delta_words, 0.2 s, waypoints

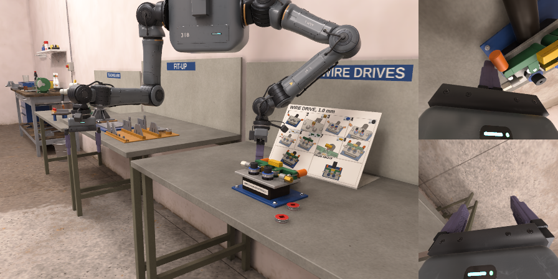R -473 305 1251, 0 100 -4, -92 -2 -40, 94. L 189 360 1276, -9 97 -21, -17 -22 -96, 0. Base. Camera 442, 0 21 98, 100 1 0

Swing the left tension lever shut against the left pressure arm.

R right 1 down 1 near 1 tipaway 0 L left 1 up 6 away 2 tipnear 1 tipright 1 B500500500
